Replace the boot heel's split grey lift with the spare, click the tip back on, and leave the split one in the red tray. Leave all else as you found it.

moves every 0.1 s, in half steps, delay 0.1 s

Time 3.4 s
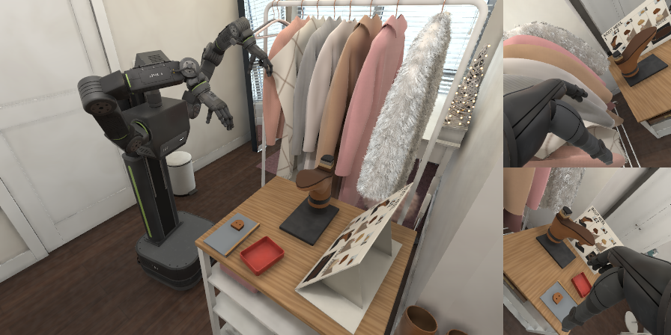C532 R469589469500600500590500456081t513490603i518589604m503590605r489590602l476588586e378557450 L506563552500600500410500543080t513511603i520411604m505410605r491467556l482468550e447553617

R498440501e503444500 L497442500e502444496
R497442500e503444500 L497442500e502444499
R497442500e502444499 L497442500e502444499
R497442500e502444499 L496442501e502442499
R498444501e502444499 L497442502e502444499
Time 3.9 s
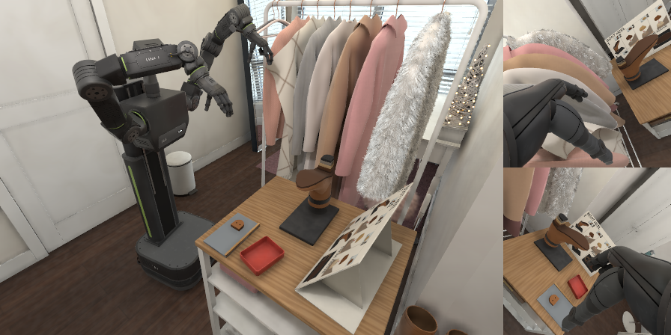C532 R469575469500600500590500456081t513490603i518589604m503590605r489590602l476588586e379546450 L506550551500600500410500544080t513511603i520411604m505410605r491467556l482468550e447542617

R498446501e502444499 L498444501e502444499
R498444501e502444499 L498444501e502444499
R498444501e502444499 L498444501e502444499
R496442501e500444500 L497442500e502444499
R496446501e500444500 L496446501e501444502
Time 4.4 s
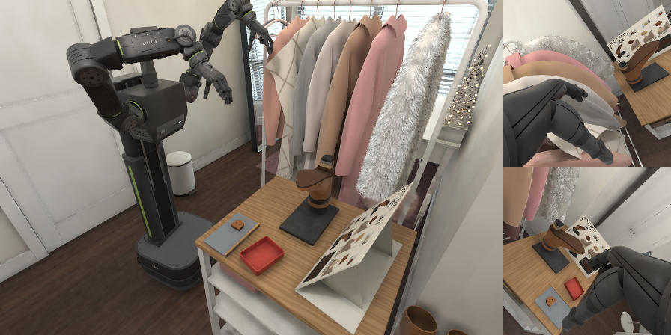C532 R469564469500600500590500456081t513490603i518589604m503590605r489590602l476588586e379535450 L506539551500600500410500544080t513511603i520411604m505410605r491467556l482468550e447530617

R496454501e500444497 L496454501e502446506
R498468501e500460497 L497468502e502460506
L498482501
hold
hold
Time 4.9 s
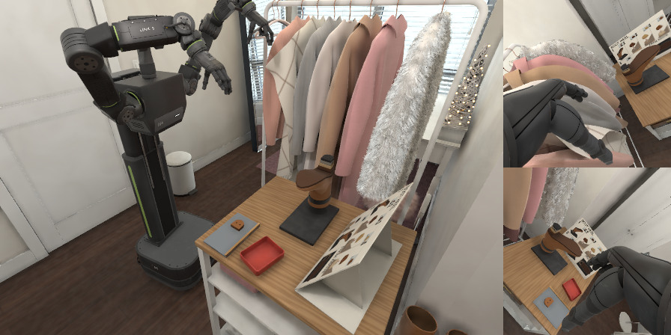C532 R469557469500600500590500456081t513490603i518589604m503590605r489590602l476588586e378525450 L506532552500600500410500544080t513511603i520411604m505410605r491467556l482468550e447521618

hold
hold
R496498501
hold
B503496500
B508487500
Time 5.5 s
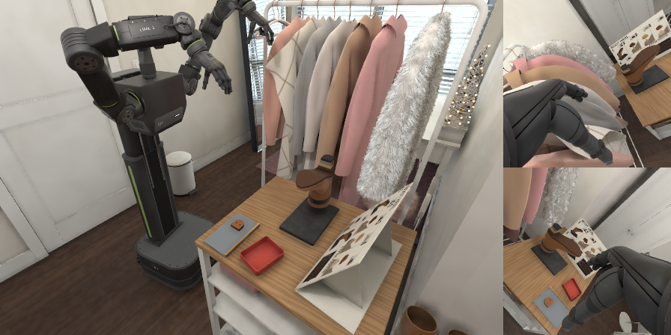C532 R469557469500600500590500456081t513490603i518589604m503590605r489590602l476588586e378525450 L506532551500600500410500544080t513511603i520411604m505410605r491467556l482468550e447521618

B515476501
B521467501
B526458501
B530451501
B533446502
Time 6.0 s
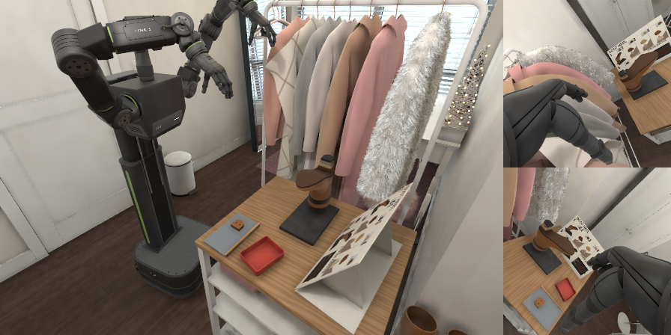C532 R471557453500600500590500456081t513490603i518589604m503590605r489590602l476588586e380525434 L508532536500600500410500543080t513511603i520411604m505410605r491467556l482468550e449521602

B535444502
B536443502
B536443501
B534445501
B531450501
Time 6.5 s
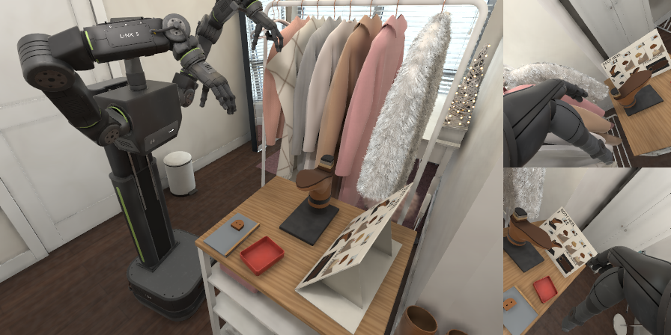C532 R476557420500600500590500457081t513490603i518589604m503590605r489590602l476588586e385525400 L512532503500600500410500543080t513511603i520411604m505410605r491467556l482468550e452521569

B527457502
B522465501
B516475501
B509485500
hold
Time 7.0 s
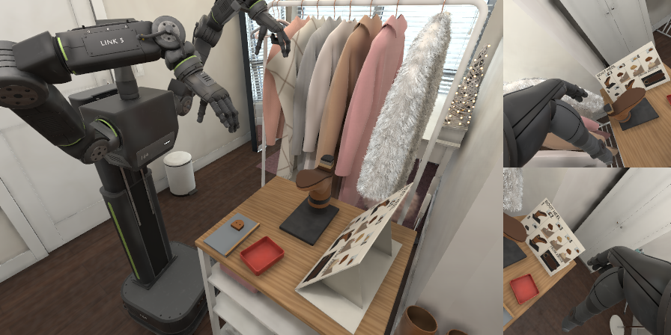C532 R478557394500600500590500457081t513490603i518589604m503590605r489590602l476588586e388525376 L514532478500600501409500542080t513511603i520411604m505410605r491467556l482468550e454521545

hold
hold
L498500501
hold
hold
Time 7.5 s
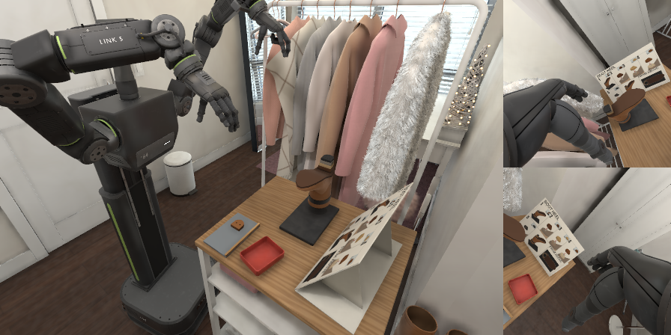C532 R478557395500600500590500457081t513490603i518589604m503590605r489590602l476588586e388525374 L514532478500600500409500542080t513511603i520411604m505410605r491467556l482468550e455521543

hold
hold
hold
hold
hold
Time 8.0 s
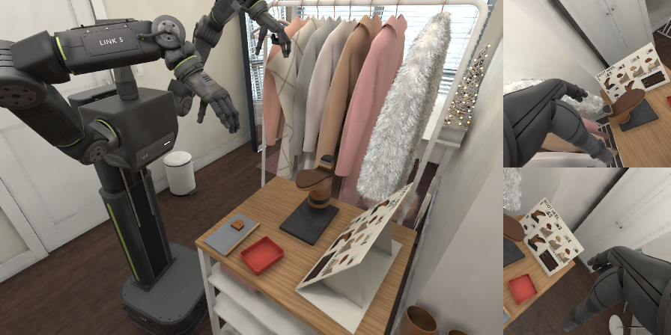C532 R479557394500600500590500457081t513490603i518589604m503590605r489590602l476588586e388525374 L515532477500600500409500542080t513511603i520411604m505410605r491467556l482468550e455521543

hold
hold
hold
L498498504
L506502513496498501500
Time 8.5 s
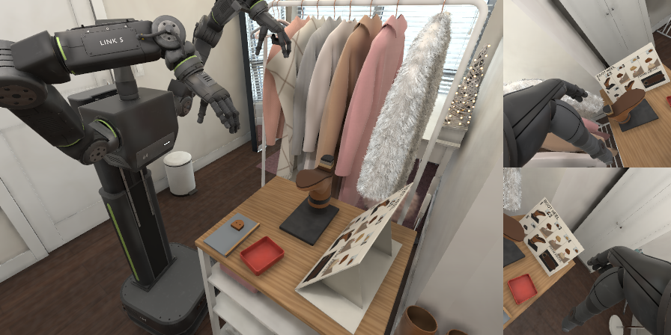C532 R479557394500600500590500457081t513490603i518589604m503590605r489590602l476588586e388525374 L515532477500600500409500542080t513511603i520411604m505410605r491467556l482468550e455521543

L520506525490494500500e501508519
L537512545483490500500e499514533
L554520567476484497500e496522549
L569532588467480499500e496534564
L582546606460476499500e496546578
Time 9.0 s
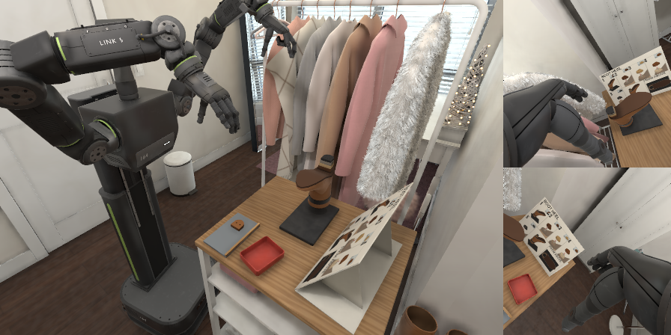C532 R479557394500600500590500457081t513490603i518589604m503590605r489590602l476588586e388525374 L521534484500600491407504537080t513511603i520411604m505410605r491467556l482468550e454523547

L589564626451472500500e496560591
L579574647445468505500e490580607
L550572661438466512500e484602619
L517568659435470522500e482626620
L492572638430476530500e488650611
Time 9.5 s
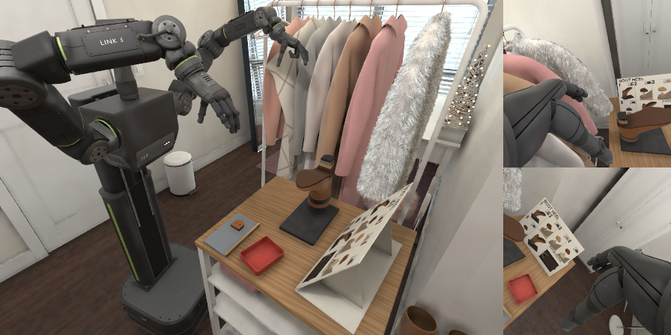C532 R479557394500600500590500457081t513490603i518589604m503590605r489590602l476588586e388525374 L536546510503590456402510515080t513511603i520411604m505410605r491467556l482468550e453536566

L481582599430486537500e504670590
L478592549428500541500
L476588500434514542500
L476582458443530537500e571686494
L502590430464534525500e584660460
